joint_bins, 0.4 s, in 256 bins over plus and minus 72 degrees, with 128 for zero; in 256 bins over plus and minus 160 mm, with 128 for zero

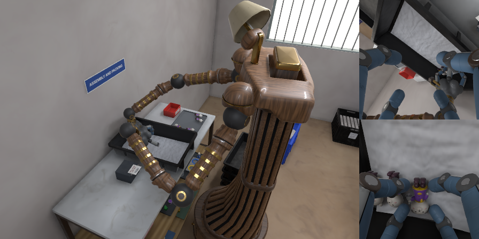R joints 11 77 -111 54 81 -75 8, 813 -115 829, 1 -25 -97, 76 63 -16, 51, tips 0 -33 179, 33 1 178, 1 37 179, -35 -2 179. L joints 64 51 -69 114 94 -98 -58, 578 195 1096, -9 -64 -76, 20 74 -65, 81, tips 0 51 179, 51 0 179, 0 -50 179, -51 0 179. Torso joints 417. Base. Camera 107 1251 2067, 21 -79 -58, -97 -25 0

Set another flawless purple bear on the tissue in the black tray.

136 135 130 146 128 123 137 74 128 124 128 130 128 128 127 127 127 127 129 128 128 128 128 128 128 128 128 107 128 128 128 128 128 128 128 128 128 128 128 128 127 128 128 128
